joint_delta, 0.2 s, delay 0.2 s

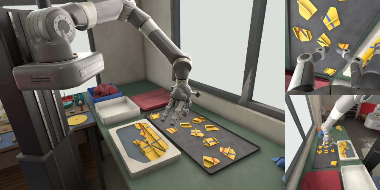R joints -70 75 -44 98 -91 -51 -56, 492 310 92, 0 -1 -100, -59 -81 1, 19, tips 0 -22 176, 30 124 157, 0 20 178, -30 124 157. Torso joints 991. Base. Camera 470 -570 560, -20 91 -36, 98 18 -8

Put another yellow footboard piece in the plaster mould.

R559577483277437423602501t500500500i500500500m500500500r500499500 B500500500
